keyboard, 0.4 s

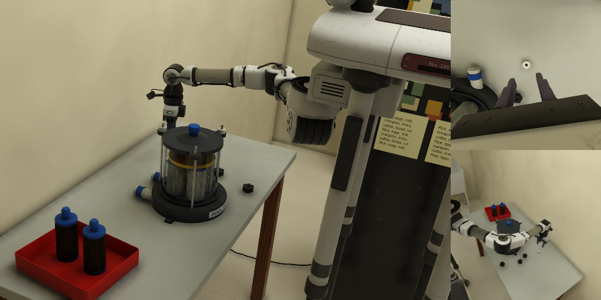R -124 768 1683, 0 100 1, 9 -1 100, 42. Base. Camera 880, 4 43 90, 100 -9 0

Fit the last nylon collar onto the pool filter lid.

> a1 f62 w2
